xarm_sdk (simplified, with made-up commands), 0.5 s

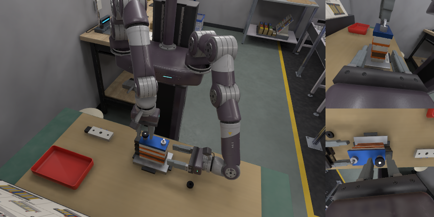R 425 78 169, 0 -1 -100, 15 -99 1, 38. L 425 197 92, 0 -99 -11, -100 0 -1, 66. Base. Camera 926 283 784, -72 -21 -66, -32 94 6
right.set_servo_cartesian([425.1, 78.0, 168.8, 179.7, 0.1, 8.9])
right.set_gripper_position(346)
left.set_servo_cartesian([424.5, 197.4, 92.5, -176.5, -83.5, -93.3])
left.set_gripper_position(601)
base.move(0.0, 0.0, 0.0)

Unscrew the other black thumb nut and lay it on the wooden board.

right.set_servo_cartesian([425.1, 78.2, 168.5, 179.8, 0.0, -59.6])
left.set_servo_cartesian([424.3, 162.7, 93.4, -176.7, -83.5, -93.2])
